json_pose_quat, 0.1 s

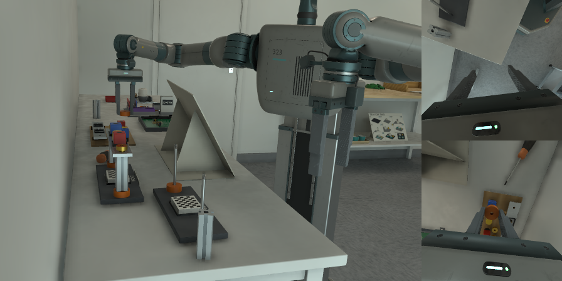R 260 -632 130, 0 -1 -100, 80 -60 0, 39. L 609 311 197, 0 0 -100, -99 17 0, 94. Base. Camera 1401 563 427, -80 -55 -24, -57 82 5
{"right": {"position": [0.260, -0.632, 0.130], "rotation": [0.003, 0.895, 0.446, -0.002], "gripper": 0.039}, "left": {"position": [0.609, 0.311, 0.197], "rotation": [0.000, -0.645, 0.764, 0.001], "gripper": 0.094}, "base": [0.000, 0.000, 0.000]}

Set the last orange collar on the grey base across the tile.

{"right": {"position": [0.302, -0.566, 0.139], "rotation": [-0.002, 0.895, 0.446, 0.001], "gripper": 0.030}}
